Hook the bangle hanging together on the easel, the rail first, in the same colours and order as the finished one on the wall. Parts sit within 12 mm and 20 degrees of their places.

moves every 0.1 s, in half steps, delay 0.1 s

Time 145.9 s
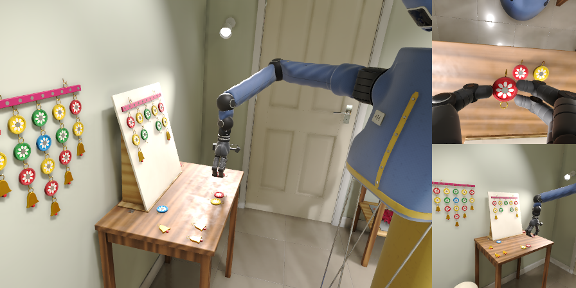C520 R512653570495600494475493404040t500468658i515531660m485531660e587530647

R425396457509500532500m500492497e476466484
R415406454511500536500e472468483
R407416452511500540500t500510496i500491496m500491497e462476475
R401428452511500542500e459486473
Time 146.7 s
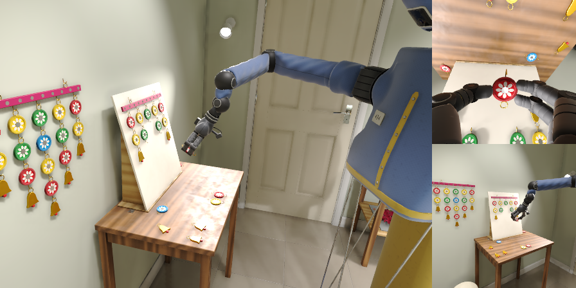C520 R472617553446584507478494403040t500469659i515531660m485531660e572519636

R392480476511500542500e466520475
R406492486509500534500e476528482
R430500495504500524500e490528492
R452504501502500516500e494522498
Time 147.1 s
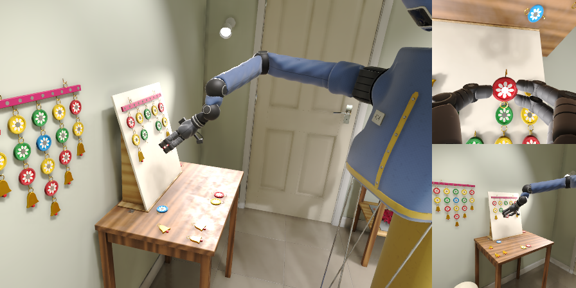C520 R445612547424564513479496402040t500469659i515531660m485531660e562523628

R474504502e502514500
R484502502
R494500500500498502500
R498500498
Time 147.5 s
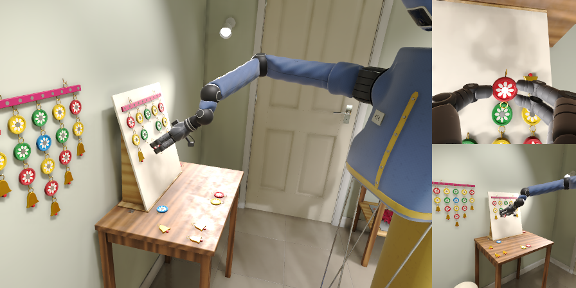C520 R439613548421560514479496402040t500469659i515531660m485531660e561524628

hold
hold
hold
R496502500500498502500
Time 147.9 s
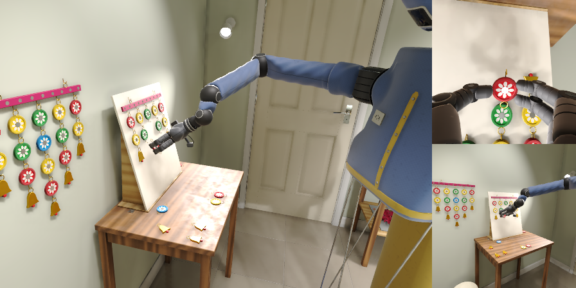C520 R439613548421559513480496402040t500469659i515531660m485531660e562525628

R490506504
R486506506500498502500
R484502504
R488500502
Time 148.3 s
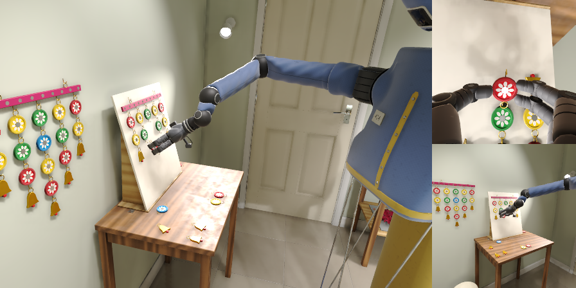C520 R437615549420559513481496402040t500469659i515531660m485531660e562526629

R492500500
R494500500500500504500
R496502500502500508500
R496504498502500514500
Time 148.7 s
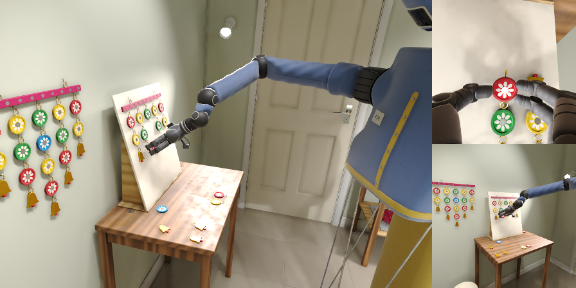C520 R434616550419557513482495402040t500469659i515531660m485531660e562527629

R496506498504500520500e506516506
R498508498504500522500
R498508498504498524500
R500508500504498520500
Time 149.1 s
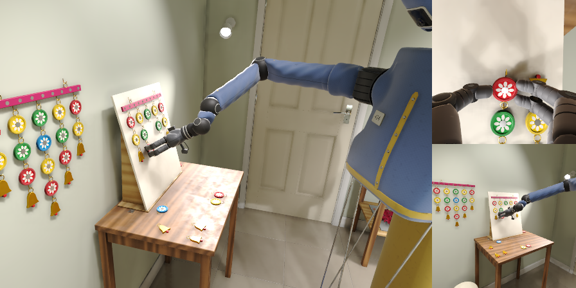C520 R432618550413547514482496402040t500469659i515531660m485531660e562530629

R502504500504500516500
R504500498
hold
hold
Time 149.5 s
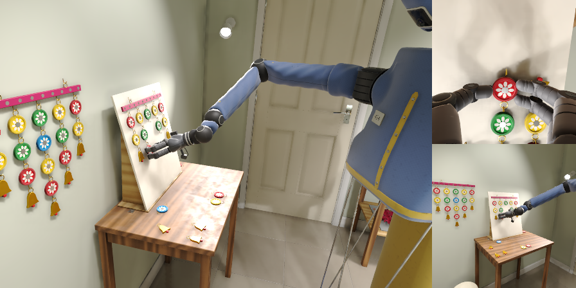C520 R432619550409538515482497402040t500469659i515531660m485531660e562532629

hold
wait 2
R500494498
hold
R502496496
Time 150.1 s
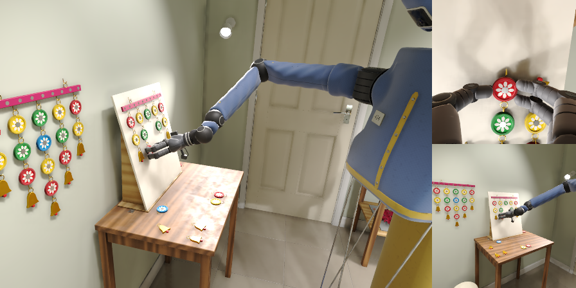C520 R432619550409538515482497402040t500469659i515531660m485531660e563531629

hold
hold
Rt500509497i500492497m500493498
R504498498t500503499i500497499m500498499
Rt500499500i500501500m500501500
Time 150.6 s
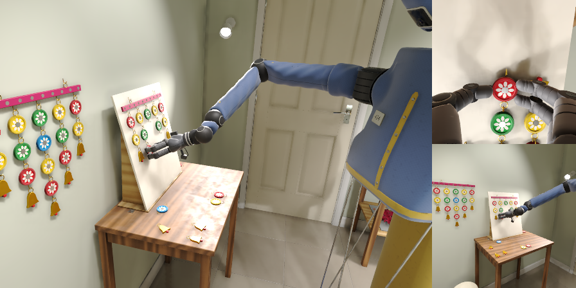C520 R432619550409538515482497402040t500469659i515531660m485531661e562531629

R506496498t500497500i500502500m500502500
R516492496t500496500i500503500m500503500e502494504
R526490492t500501500i500496499m500496499
R538490483500500496500t500506499
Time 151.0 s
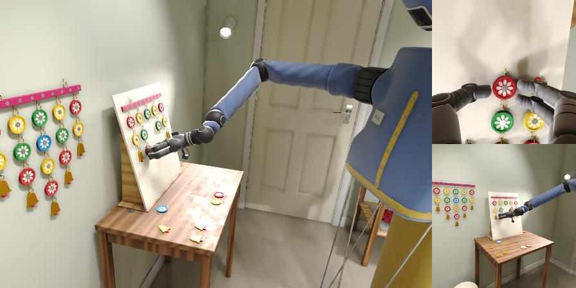C520 R434619550409538515483497402045t500466659i515533661m485533661e563531629

R544494475498500492500t500501500i500496500m500496500
R539498465496502484500t500502500i500499500m500499500
R535508459494502478500t500506498i500496498m500496498
R531510455494502476500t500501500i500498500m500498500e470504475
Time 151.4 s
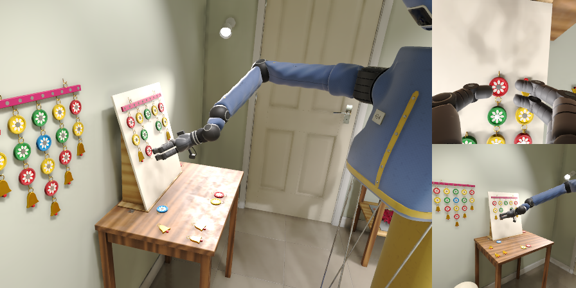C520 R442619544412545514482496402037t500469658i515529660m485528660e564532630

R529516447493504470500t500503499i500496499m500496499e441474447
R529524437491506464500t500498501i500502501m500502501e425458427
R531528427491508458500i500502501e423468417
R530540417489508452500e424488413
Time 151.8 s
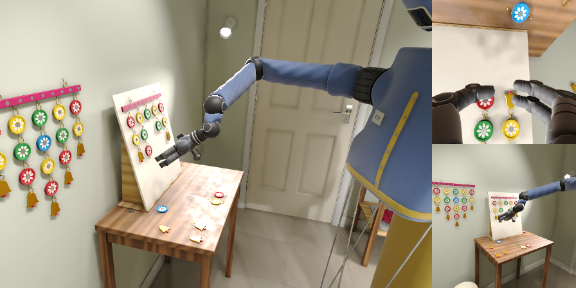C520 R448624532423563512479493402033t500472658i515526659m485526659e554529621

R530550403487508444500e420490400
R528562395487510440500e418494386
R524564388487510438500e420506377
R522576390489510440500e428534377
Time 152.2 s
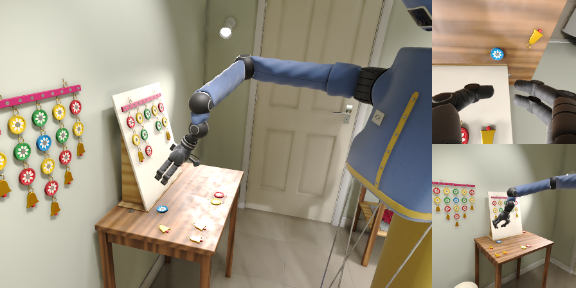C520 R454637512454588508471493405035t500471658i515528660m485528660e538526601

R518580396489508444500e438548379
R514576410489506452500
R511570428491506460500e464550405
R507556450494504474500e470524421
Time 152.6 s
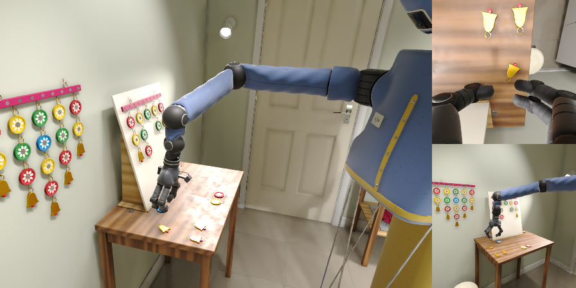C520 R458654491491600502464498407035t500471658i515528660m485528660e525534577

R505548468498502486500e483514444
R506538482e491516468
R504522492
R502510498
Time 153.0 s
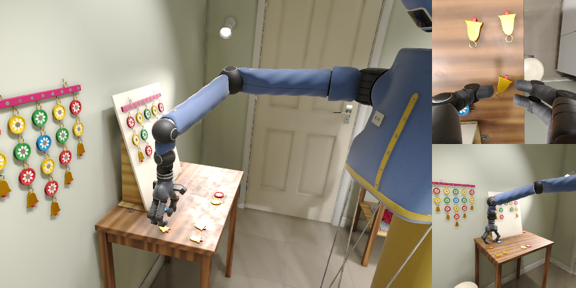C520 R459664485501600500462500407035t500471658i515528660m485528660e521538564

R502506498
hold
R502498498
hold
hold
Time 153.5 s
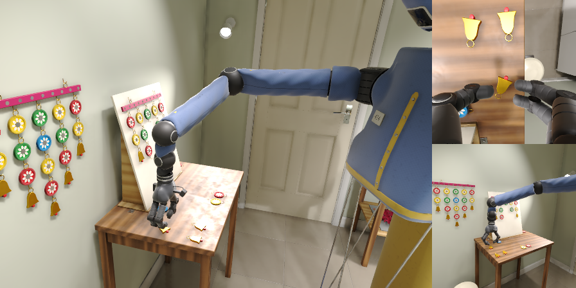C520 R459666485500600500462500407035t500471658i515528660m485528660e521539563

R502496498
R502502498
R502512498500502500500
R502522498
R500532498500502500500
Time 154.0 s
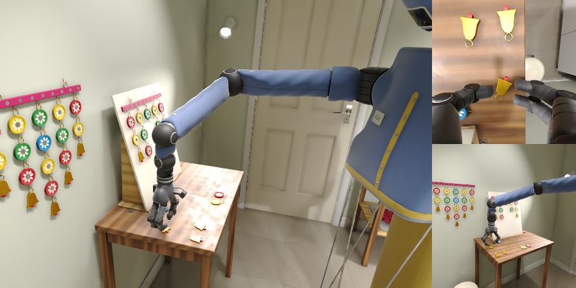C520 R459668485500600500461500408035t500471658i515528660m485528660e521540563

R502534498
R502528498
R502518498
R502510498
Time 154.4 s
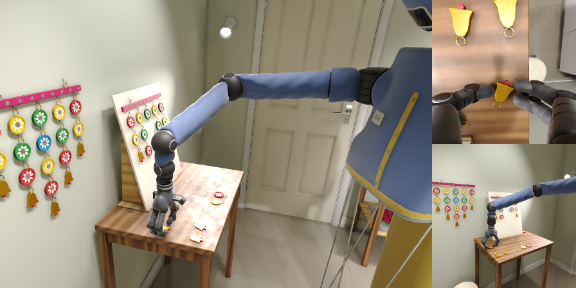C520 R459675485501600500461500408035t500471658i515528660m485528660e521545562

R502504498
R502500498
hold
Rt500505500i500496500m500496500
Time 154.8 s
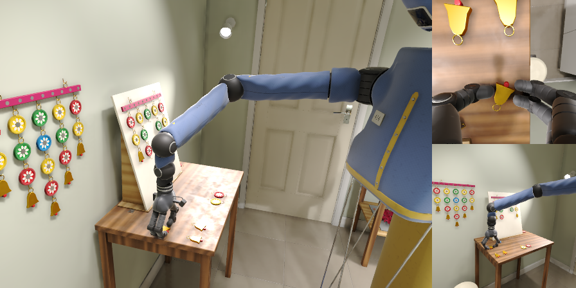C520 R459677485500600500461500408035t500471658i515528660m485528660e521546562

Rt500511500i500489500m500489500
Rt500504499i500497499m500498499
Rt500498500i500498500m500499500
Rt500498500i500499500m500498499
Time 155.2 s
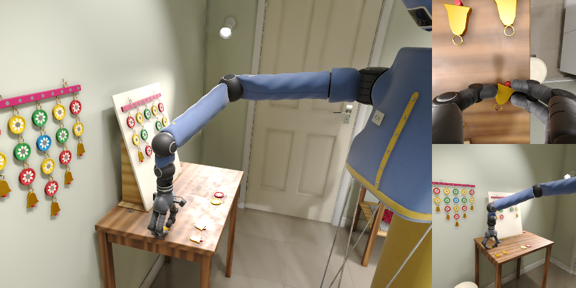C520 R459677485500600500461500408025t500476658i515522660m485524660e521546562

Rt500501499i500496499m500496499
Rt500503499i500496499m500496499
Rt500502500i500496500m500499500
Rt500504499i500498499m500497499
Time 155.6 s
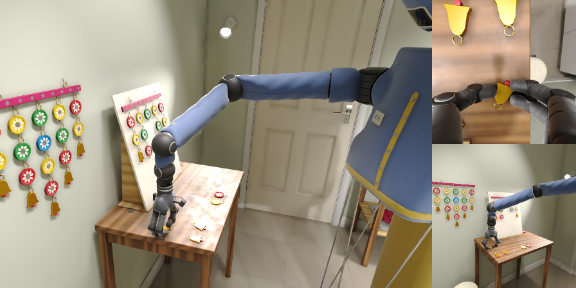C520 R459677485500600500461500408023t500476658i515519659m485522660e521546562

Rt500508496i500495497m500493497
Rt500509496i500494497m500492497
Rt500510496m500490496
Ri500493498
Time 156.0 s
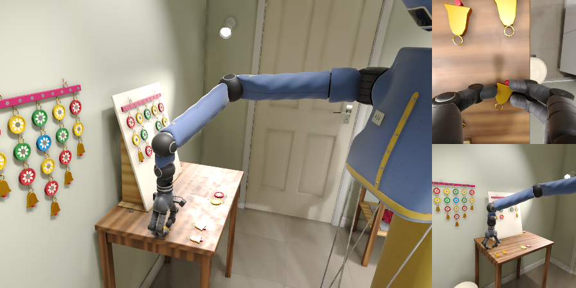C520 R459676485500600500461500408021t500477658i515518659m485522660e521546562

Rt500511495i500492497m500488495
Rt500513494i500491496m500487494
R502498500m500486493
R502486500t500513493
R504470504500500502500
R504448514502498506500t500510495i500494497m500489495e506468526
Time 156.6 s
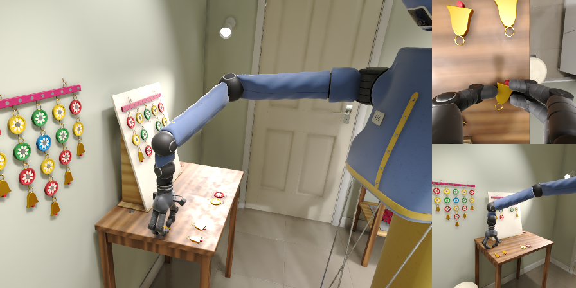C520 R459675485500600500461500408020t500477658i515517659m485522660e521545562

R507434528502496512500t500508496i500495498m500490495e509456542
R507418550506490522500e517442564
R507414572511486532500e530438587
R506410590513482540500e542436601
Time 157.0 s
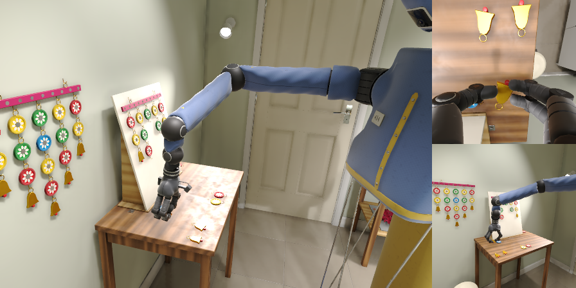C520 R460660494487599503466499406020t500477658i515517659m485522660e523536572

R506416604517480542500t500510495i500494497
R500424612521480546500t500508496i500495498
R494432616523480548500t500509495i500494497e564466603
R484442616525480548500t500511495i500493497m500488494e566478597
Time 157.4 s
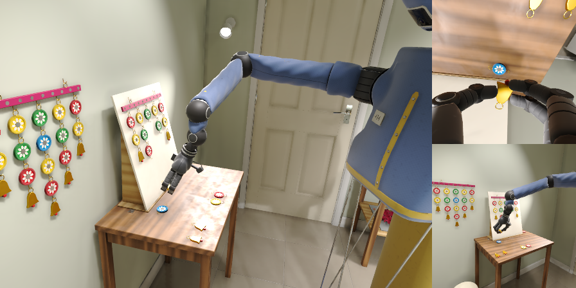C520 R459643516455589511480502402020t500477658i515517659m485522660e534523595

R476450612525482546500t500512494i500492497e566496593
R468466599525486542500e561512579
R459478579521488536500t500513493i500491496m500486493e547514561
R459492555514492524500t500513494e535512539
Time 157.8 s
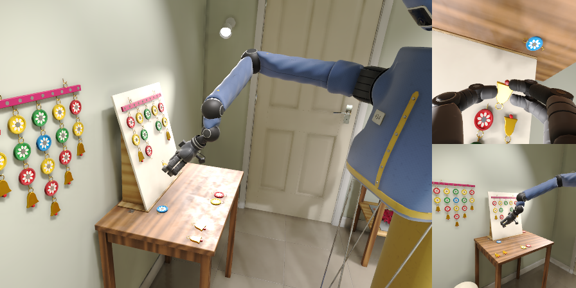C520 R453633540429568518490515402020t500477659i515517660m485522661e548520614

R463498533508496514500e516510520
R472500517504498508500t500511495i500493497m500487494
R484502504t500512494i500492497
R492498500t500511494i500493497m500488494
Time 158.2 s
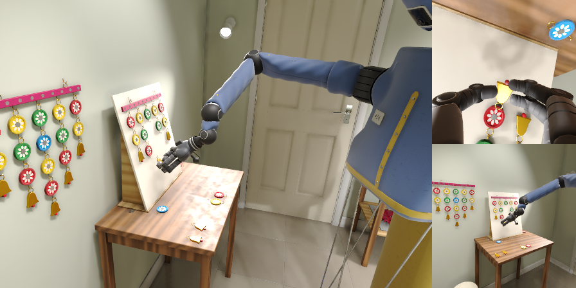C520 R445633547423561520491520402020t500477659i515517659m485522660e552521619

Rt500509495i500496498m500490495
R500496498
Rt500508495
Rm500491496
R502498498
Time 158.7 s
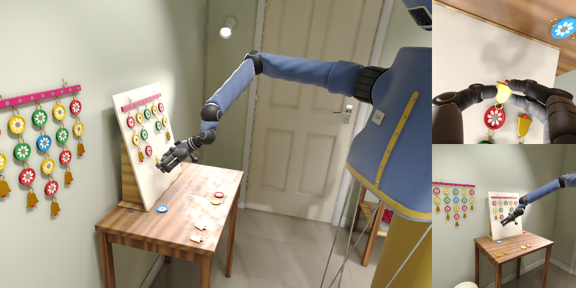C520 R444633547423560519491520402020t500477659i515517660m485522660e552521619

hold
R494498498502500502500
R486498498
R486500500502500500500
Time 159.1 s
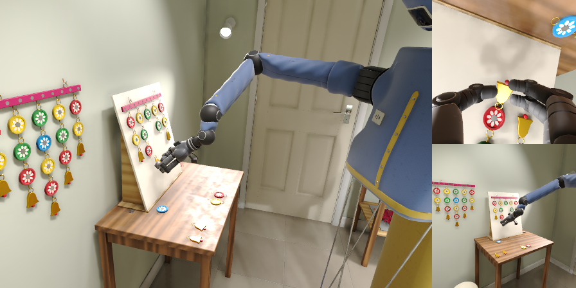C520 R443634547422560520491521403020t500477659i515517660m485522661e552522618

R488500502
R490500502
R492500500
R496502498500500506500
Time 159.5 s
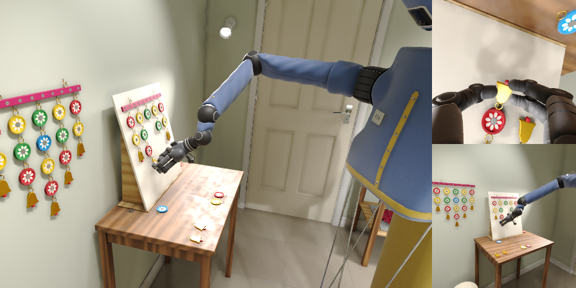C520 R440635548423560520491521403020t500477659i515517660m485522661e551522617

R496504498502500510500e504524506
R496506498504500516500t500509495m500490495e510538510
R496506500504500520500i500496499
R498508500504498522500e504524508
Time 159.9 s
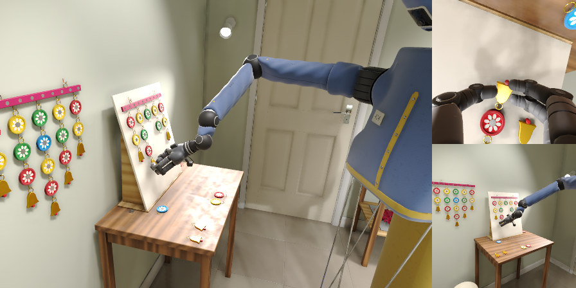C520 R438636548418553522489522403020t500477659i515517660m485522661e551527618

R498506498504498522500t500510494i500495498m500489494e502522504
R500506498504500518500t500511494i500494498m500488494
R502504498504500514500e490506490
Rt500510495i500495498m500489495
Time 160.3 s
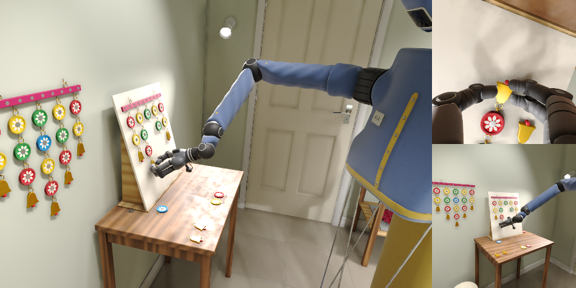C520 R437638548412541523486524404020t500477659i515517660m485522661e552531619

Rt500509495i500496498m500490495
Rt500508496i500497499
R502496498500500502500
hold
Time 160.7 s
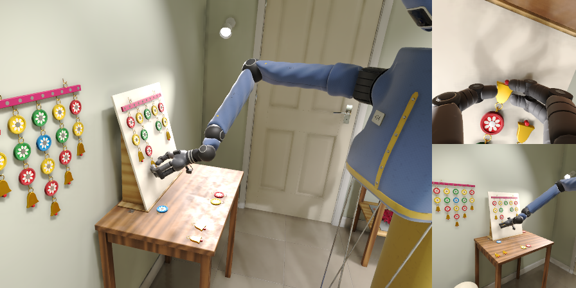C520 R438638548411539523486524404020t500477659i515517660m485522661e551531618

hold
R502498498t500506497i500498499m500493497e502510504
Rt500502499i500499500m500498499e508520510
R504498498t500499500i500501500m500501500
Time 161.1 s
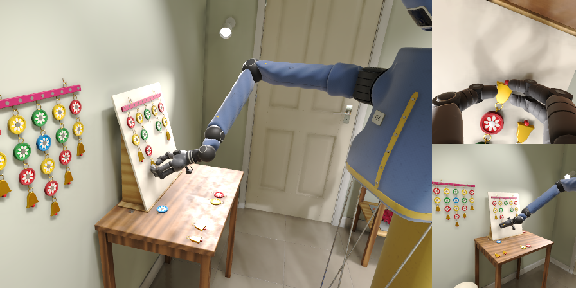C520 R437638548411539523485524404020t500477659i515517660m485522661e551531618

R506496498t500498500i500502500m500502500e508518506
R516494494t500496500i500504500m500504500
R528492491t500498500i500505500m500502500
R540486489498500498500t500491500i500513500m500509500
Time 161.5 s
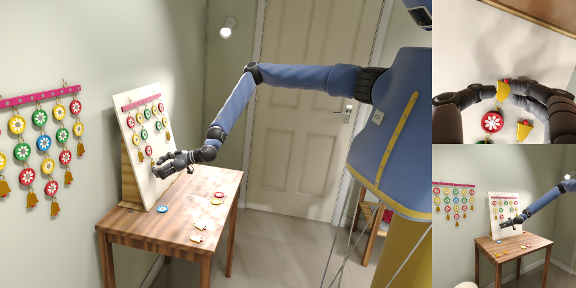C520 R440638548411539523485524404025t500474659i515519660m485524661e553535620

R552488491496500492500t500490500i500514500m500510499
R560492495492500484500m500508499
R564496497490500478500e551542545
R564498501488502476500m500501500e541534533
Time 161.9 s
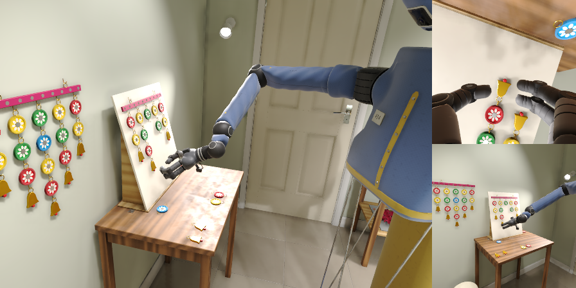C520 R451637546414547521487521403046t500465659i515533660m485533660e560539627

R566502503485504472500e524514524
R568506507485504470500e518496514
R568506509485504468500e514486512
R580512513483506462500e518484514
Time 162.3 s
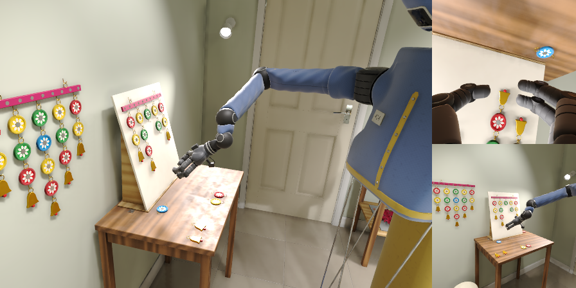C520 R465639547425564516489513401048t500464659i515534660m485534660e567542632

R600520516479508450500t500500499e524480518
R612528520477510442500e528478523
R614536524477512438500
R608544524479512438500
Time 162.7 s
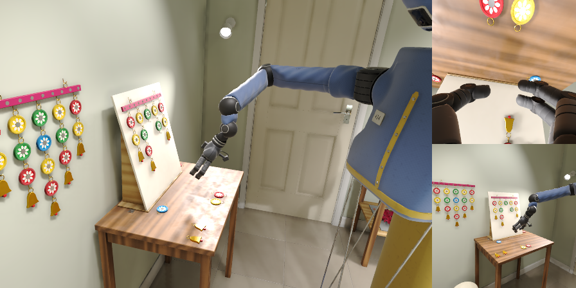C520 R487644551452587507486501401048t500464658i515534660m485534660e573538637

R602552522479512440500e518496512
R586552516483510448500e510498508
R564548515487508458500e504504504
R546546509491504472500
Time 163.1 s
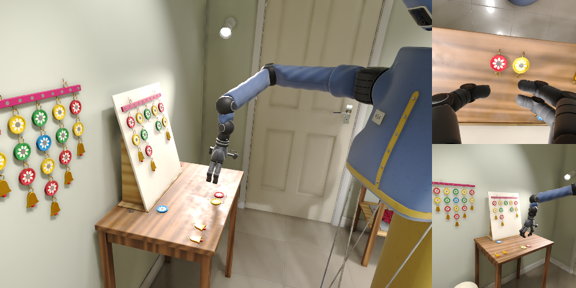C520 R508656555488599496477494403048t500464658i515534660m485534660e577537640

R530542505496502484500
R518532502
R510520500
R506510498
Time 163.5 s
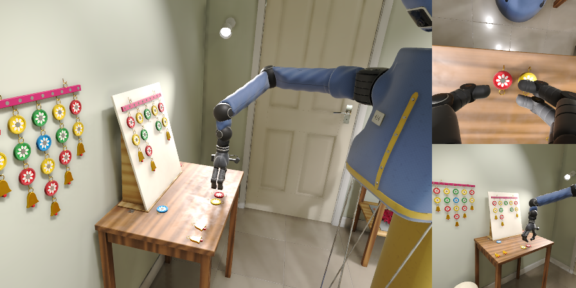C520 R513665557498600493475493403048t500464658i515534660m485534660e577540640

R502504498
hold
hold
hold
R502506500
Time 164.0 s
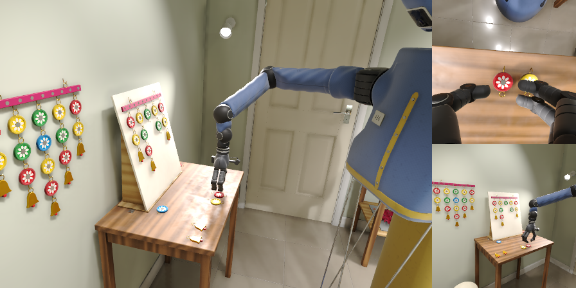C520 R514666557498600493475493403048t500464658i515534660m485534660e577541640

R500518500500502500500
R500530500
R500534498
R502532498
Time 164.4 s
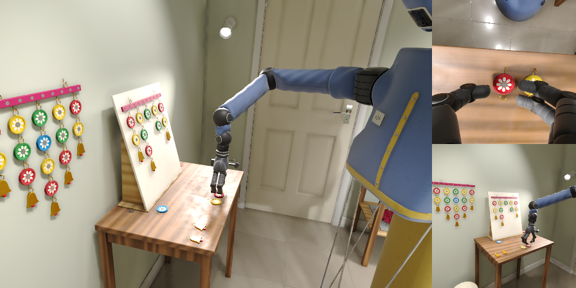C520 R513671557498600493474493404048t500464658i515534660m485534660e577543639

R502524498
R502514498
R502506498
hold
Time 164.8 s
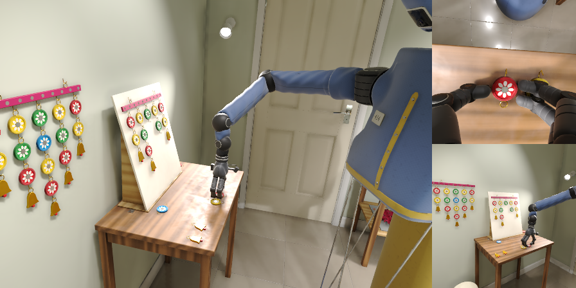C520 R513676557498600493474493404048t500464658i515534660m485534660e576546638

hold
R502498498t500503501i500496500m500496500
Rt500504501i500495500m500495500
Ri500495500m500495500
Rt500501500i500500499m500501500
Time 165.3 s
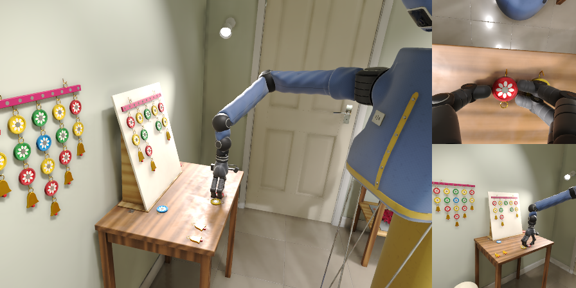C520 R513676557498600494474493404042t500467658i515531660m485530660e576546638

Rt500504499i500498499m500499499
hold
Rt500504499i500497499m500497499
Rt500504499i500496499
Rt500505499m500496499
R502496498
R500486498i500495499e502488504
R498470500t500506498m500495498
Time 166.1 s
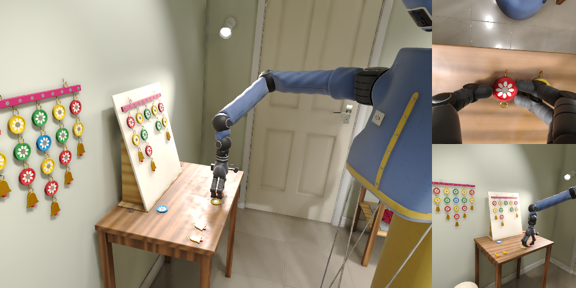C520 R513676557498600493474493404040t500468658i515531660m485531660e576546638

R488448506500500504500
R478430510502500510500t500507498i500493498m500494498
R464414517504500518500t500507497i500493497
R450404523508500526500t500508497i500492497m500493497
